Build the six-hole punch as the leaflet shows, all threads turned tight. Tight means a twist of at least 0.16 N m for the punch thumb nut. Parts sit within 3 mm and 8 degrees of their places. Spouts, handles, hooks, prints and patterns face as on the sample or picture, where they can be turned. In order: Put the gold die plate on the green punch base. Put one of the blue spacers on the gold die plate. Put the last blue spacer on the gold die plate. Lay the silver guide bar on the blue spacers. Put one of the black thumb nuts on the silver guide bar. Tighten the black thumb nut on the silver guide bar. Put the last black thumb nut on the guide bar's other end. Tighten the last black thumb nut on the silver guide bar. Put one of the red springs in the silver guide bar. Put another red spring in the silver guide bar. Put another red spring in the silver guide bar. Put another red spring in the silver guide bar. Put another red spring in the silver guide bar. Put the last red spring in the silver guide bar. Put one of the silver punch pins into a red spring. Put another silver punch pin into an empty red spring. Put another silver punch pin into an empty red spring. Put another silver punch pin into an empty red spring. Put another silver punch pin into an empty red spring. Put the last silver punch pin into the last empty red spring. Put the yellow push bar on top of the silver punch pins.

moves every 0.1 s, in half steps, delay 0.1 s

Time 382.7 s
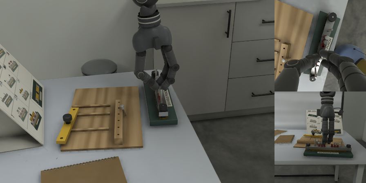C529 R510619481512599501595489530000t500487677i515506677m485513678e564481554

hold
Rt500502499m500497499
Rt500499500m500499500
Rt500498500i500502500m500502500
Rt500497500i500503500m500503500
Rt500496500i500505500m500504500
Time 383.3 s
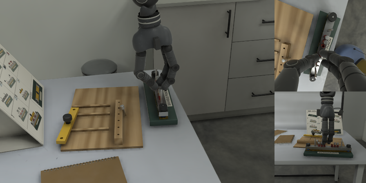C529 R510619480511599501595489530002t500486677i515507677m485514679e564481554

Rt500495500i500509501m500505500
Rm500502500
Ri500506501
Ri500503500
hold
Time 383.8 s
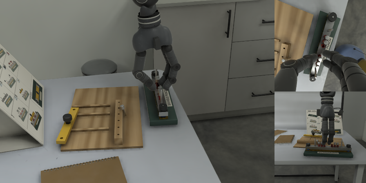C529 R510619480511599501595489530014t500481677i515516678m485518678e564481554

R499490498i500501500
R499478498500502500500
R497472497500510500500e506488499
R493472494500522500500
R490476493501532502500
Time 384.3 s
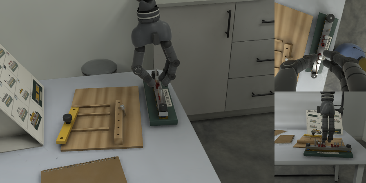C529 R509615480511599500596489525015t500481677i515517678m485518678e565479554

R490482493503538501500
R490488493502538499500
R490492492500538500500
R488494492501538502500
R488494492501538502500
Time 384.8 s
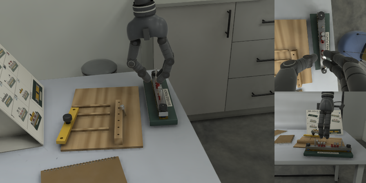C529 R506612479510599497599490491015t500481677i515517678m485518678e566482557

R488494492503538501500
R488496492503538501500e495514502
R489498490500538500500e495514502
R487498491500538500500e494520507
R488498492501538502500e493524508
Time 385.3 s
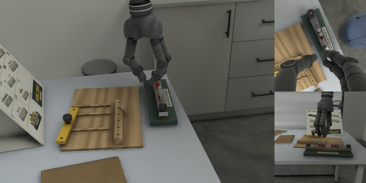C529 R503612477508599494590490457015t500481677i515517678m485518678e565485558

R488500492501538502500e494522507
R490500492501538502500
R488502492503538501500
R488500492503538501500
R489500490500538500500
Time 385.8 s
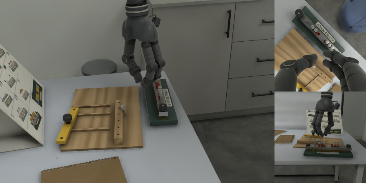C529 R499612475505600493569492428015t500481677i515517678m485518678e563490560

R488500492500538500500
R488500492501538502500
R487500491501538502500
R490500492503538501500e492514497
R490502492503538501500e491514495
